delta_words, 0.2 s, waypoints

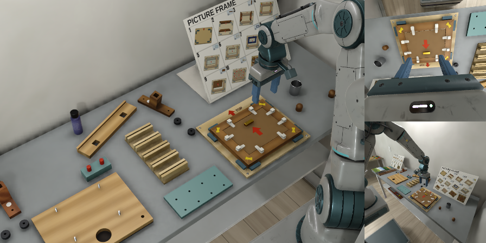R 248 1024 1069, 1 100 0, -80 0 -60, 65. Base. Camera 1224, 0 73 68, 100 0 0

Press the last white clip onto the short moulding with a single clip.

done
